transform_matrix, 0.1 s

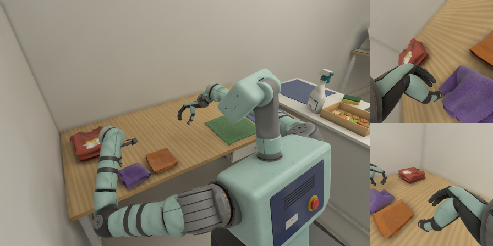R 589 -25 962, -13 55 -82, 97 24 0, 46, tips 13 10 104, 18 68 105, 3 69 105. L 603 317 864, -14 -1 -99, -99 -2 14, 22, tips 13 -22 104, 18 -57 105, 3 -57 105. Base. Camera -162 439 1523, 71 -44 -55, -55 -83 -4
right matrix: -0.197 0.971 -0.133 0.589 0.798 0.238 0.554 -0.025 0.570 0.003 -0.822 0.962; gripper: 0.046; thumb: 0.013 0.010 0.104; index: 0.018 0.068 0.105; middle: 0.003 0.069 0.105
left matrix: 0.021 -0.990 -0.141 0.603 -1.000 -0.020 -0.006 0.317 0.003 0.141 -0.990 0.864; gripper: 0.022; thumb: 0.013 -0.022 0.104; index: 0.018 -0.057 0.105; middle: 0.003 -0.057 0.105
base: 0.000 0.000 0.000

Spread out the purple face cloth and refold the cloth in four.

right matrix: -0.197 0.971 -0.134 0.589 0.797 0.239 0.555 -0.025 0.571 0.003 -0.821 0.962; index: 0.018 0.069 0.105
left matrix: 0.051 -0.977 -0.208 0.619 -0.999 -0.050 -0.011 0.317 0.000 0.209 -0.978 0.847; gripper: 0.023; thumb: 0.013 -0.021 0.105; middle: 0.003 -0.057 0.106
